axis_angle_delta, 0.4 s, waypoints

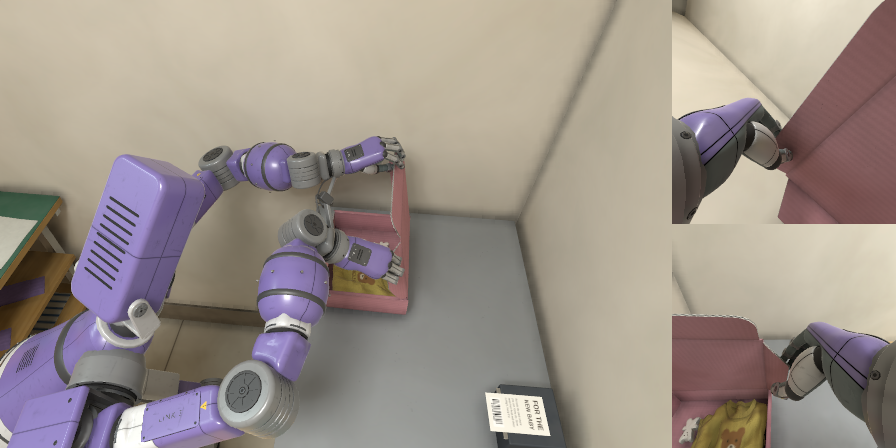R 612 134 236, 33 40 -85, 87 -49 11, 32, tips 15 23 125, 21 70 126, 4 70 125, -13 71 122. L 669 362 306, 80 29 -52, -56 9 -82, 0, tips 14 -38 124, 21 -50 124, 4 -54 125, -13 -59 122. Base. Camera 480 -444 1002, 4 67 -74, 100 -5 1

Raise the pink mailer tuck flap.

right position: 0.0 0.0 0.0; gripper: 3.2; thumb: 0.0 0.0 0.0; index: 0.0 0.0 0.0; middle: 0.0 -0.1 0.0; ring: 0.0 0.0 0.0
left position: -0.7 0.2 -0.4; rotation: -0.14 -0.99 0.04 9.4; thumb: 0.6 -3.0 -1.4; index: -0.1 1.6 -0.8; middle: 0.1 0.9 -0.5; ring: 0.1 0.8 -0.3
base: 0.0 0.0 0.0
